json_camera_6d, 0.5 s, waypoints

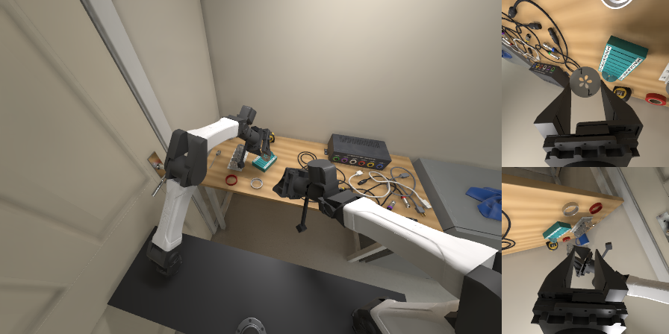R 104 85 621, -51 -19 84, -84 -8 -53, 36. L 65 -58 790, 65 26 71, -73 -4 69, 54. Camera 1501, 0 -63 -78
{"right": {"position": [0.104, 0.085, 0.621], "rotation": [-0.171, 0.979, 0.115, -0.843, -0.085, -0.532], "gripper": 0.036}, "left": {"position": [0.065, -0.058, 0.790], "rotation": [-0.210, 0.965, -0.161, -0.727, -0.044, 0.685], "gripper": 0.054}}

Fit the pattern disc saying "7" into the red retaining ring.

{"right": {"position": [0.094, 0.059, 0.648], "rotation": [-0.244, 0.898, 0.365, -0.736, 0.074, -0.673], "gripper": 0.036}, "left": {"position": [0.041, -0.026, 0.736], "rotation": [-0.133, 0.896, -0.423, -0.650, 0.243, 0.720], "gripper": 0.051}}
